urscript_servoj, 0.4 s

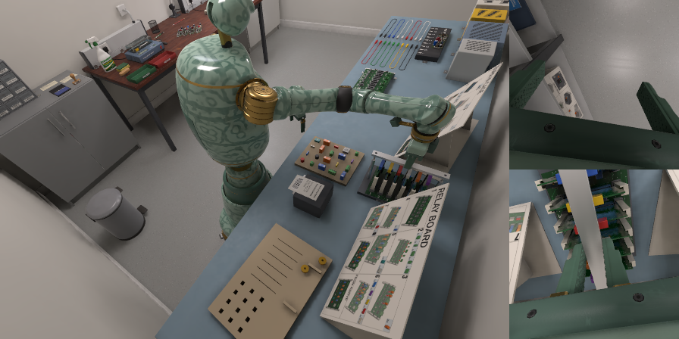R joints 79 2 69 85 58 139 106, 442 -546 988, 0 0 -100, 85 52 0, 21. L joints 14 -3 -22 91 43 -122 65, 398 105 706, 0 0 -100, 0 100 0, 110. Torso joints 326. Base. Camera -166 -869 1697, 16 62 -77, 89 -42 -15
servoj([1.3786, 0.0302, 1.2103, 1.4762, 1.0160, 2.4214, 1.8536]) # right
rq_move(206) # right
servoj([0.2519, -0.0453, -0.3926, 1.5909, 0.7425, -2.1344, 1.1332]) # left
rq_move(0) # left
set_torso([0.326])
set_base([0.000, 0.000, 0.0000])

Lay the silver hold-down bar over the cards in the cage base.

servoj([1.3510, 0.0343, 1.2069, 1.4722, 1.0498, 2.4169, 1.8670]) # right
rq_move(255) # right
servoj([0.2524, -0.0456, -0.3929, 1.5901, 0.7421, -2.1345, 1.1335]) # left
set_base([0.000, 0.000, -0.0003])
